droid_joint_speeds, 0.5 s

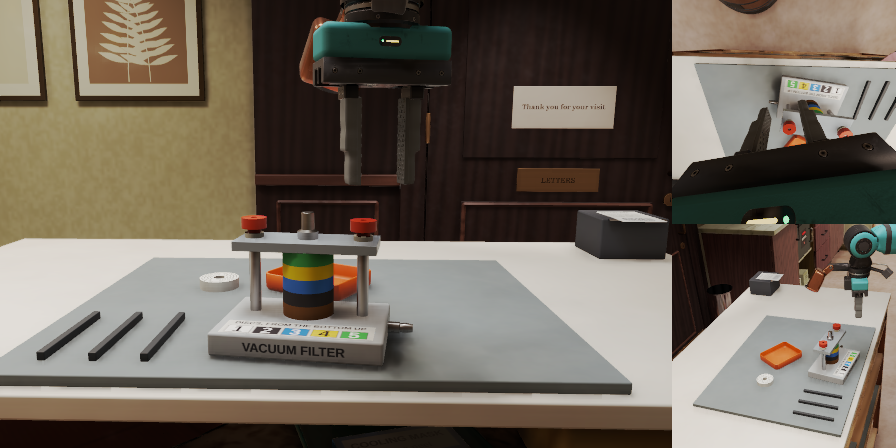R joints 5 -2 92 0 90 10, 630 -53 195, 0 0 -100, 26 97 0, 38. Base. Camera 218 211 231, 87 -47 -17, -47 -88 0

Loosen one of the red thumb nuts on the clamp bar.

[-0.01, 0.18, -0.20, 0.00, 0.01, 0.68, 0.66, 0.000, 0.000, 0.000]
